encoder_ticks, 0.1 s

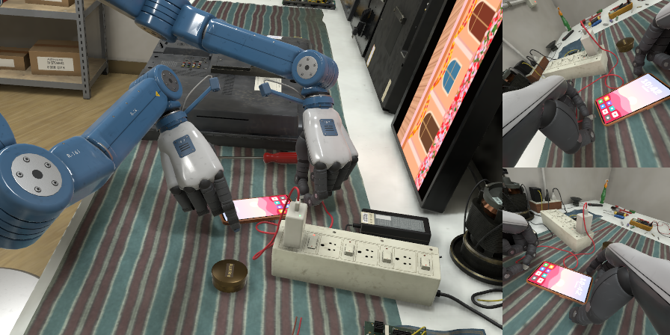R joints 50 26 -81 109 13 -112 150, 678 -83 21, 40 14 -91, 33 -94 0, 65, tips 22 7 177, 22 125 178, 9 62 106, -14 57 94, -31 55 85. L joints 58 14 -61 57 79 -61 -36, 847 -21 13, -11 -3 -99, -39 92 1, 0, tips 24 -52 155, 27 -79 158, 9 -64 90, -14 -61 80, -32 -60 72. Torso joints 404. Camera 733 -1088 699, -1 87 -50, 100 5 6
2618,2342,1122,3283,2201,774,3756,65,22,7,177,22,125,178,9,62,106,-14,57,94,-31,55,85,2709,2209,1354,2702,2952,1354,1635,0,24,-52,155,27,-79,158,9,-64,90,-14,-61,80,-32,-60,72,404

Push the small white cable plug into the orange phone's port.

2619,2341,1121,3282,2200,773,3756,62,22,10,177,22,121,178,9,62,106,-14,57,94,-30,55,85,2709,2210,1354,2702,2952,1354,1635,0,25,-61,151,28,-70,153,9,-64,90,-14,-61,80,-31,-60,72,404
